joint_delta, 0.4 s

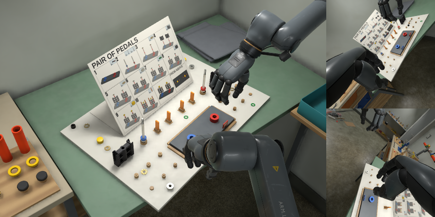R joints 59 94 -52 143 90 -48 17, 452 -131 317, 1 1 -100, 62 78 1, 24, tips 17 26 123, 25 67 124, 6 67 124, -14 68 121. L joints 31 77 -21 140 82 -67 15, 455 141 319, 0 1 -100, -63 78 1, 25, tips 17 -26 124, 25 -67 124, 6 -67 124, -14 -68 121. Torso joints 720. Base. Camera 383 672 1045, 23 -67 -71, -94 -33 0

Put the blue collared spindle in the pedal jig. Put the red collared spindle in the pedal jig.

R499506502503503502499501t500500500i500500500m500500500r500500500 L502499499502499499503501t501500500i500500500m500499500r500500500 B569494394
